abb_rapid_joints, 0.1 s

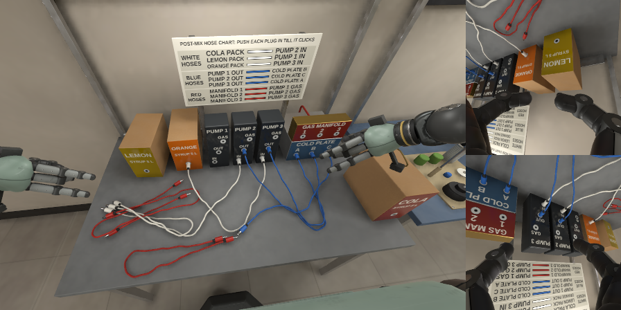R joints 106 99 -96 124 -58 9 -6, 490 -378 332, 54 37 -76, -58 82 -1, 76, tips 0 -48 145, 23 103 129, 0 46 146, -23 103 129. L joints 78 100 -73 123 -52 11 -5, 492 398 330, 55 -39 -74, 57 82 -1, 25, tips 0 22 129, 23 -101 130, 0 -21 130, -23 -101 131. Torso joints 813. Base. Camera 131 2 738, 66 -9 -74, -13 -99 1
T_ROB_R: MoveAbsJ [105.6,98.6,-96.5,123.5,-57.6,9.0,-6.1], vmax, fine, tool0;
T_ROB_R: g_MoveTo 75.8;
T_ROB_R: Set_thumb [0.0,-47.6,144.9];
T_ROB_R: Set_index [23.0,102.6,129.1];
T_ROB_R: Set_middle [0.0,45.9,146.4];
T_ROB_R: Set_ring [-23.0,102.5,129.2];
T_ROB_L: MoveAbsJ [78.4,99.5,-72.7,123.4,-51.8,11.1,-4.8], vmax, fine, tool0;
T_ROB_L: g_MoveTo 25.2;
T_ROB_L: Set_thumb [0.0,22.1,128.7];
T_ROB_L: Set_index [23.0,-101.2,130.5];
T_ROB_L: Set_middle [0.0,-20.8,130.3];
T_ROB_L: Set_ring [-23.0,-101.0,130.7];
Set_torso [813.3];
Set_base [0.0,0.0,0.0];

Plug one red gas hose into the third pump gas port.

T_ROB_R: MoveAbsJ [105.4,98.8,-96.6,123.0,-57.3,9.5,-6.5], vmax, fine, tool0;
T_ROB_R: g_MoveTo 75.1;
T_ROB_R: Set_index [23.0,102.9,129.2];
T_ROB_R: Set_middle [0.0,45.9,146.6];
T_ROB_L: MoveAbsJ [78.6,99.3,-72.5,123.8,-52.1,10.7,-4.4], vmax, fine, tool0;
T_ROB_L: g_MoveTo 25.0;
T_ROB_L: Set_thumb [0.0,22.0,128.7];
T_ROB_L: Set_index [23.0,-102.4,129.4];
T_ROB_L: Set_middle [0.0,-21.2,130.5];
T_ROB_L: Set_ring [-23.0,-103.6,128.2];
Set_base [0.0,-41.7,-0.1];
